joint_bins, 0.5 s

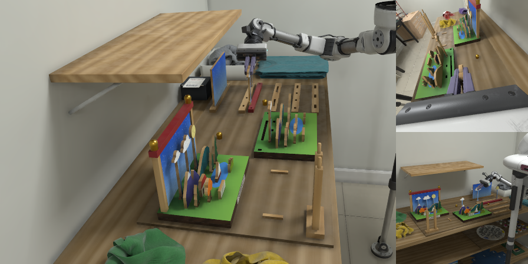R joints 63 69 -71 104 -58 76 -54, 716 64 192, -2 87 -50, 100 3 1, 7. Torso joints 631. Base. Camera 466 1376 635, 30 -84 -45, -95 -29 -9

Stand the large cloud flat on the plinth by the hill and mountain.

122 128 114 182 102 87 177 1 128 128 128 128
